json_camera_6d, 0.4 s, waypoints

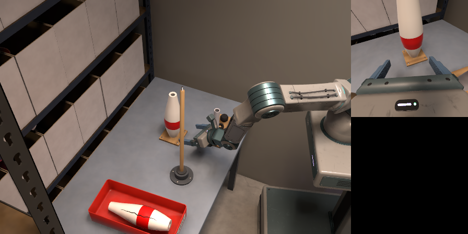R 64 71 1655, -69 -6 72, 64 -50 58, 107. Base. Camera 1325, -1 -71 -71
{"arm": {"position": [0.064, 0.071, 1.655], "rotation": [-0.325, -0.861, -0.391, 0.643, -0.504, 0.577], "gripper": 0.107}, "base": [0.000, 0.000, 0.000]}

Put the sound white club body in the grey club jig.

{"arm": {"position": [0.038, 0.052, 1.678], "rotation": [-0.250, -0.839, -0.484, 0.710, -0.499, 0.498], "gripper": 0.110}, "base": [0.000, 0.000, 0.000]}
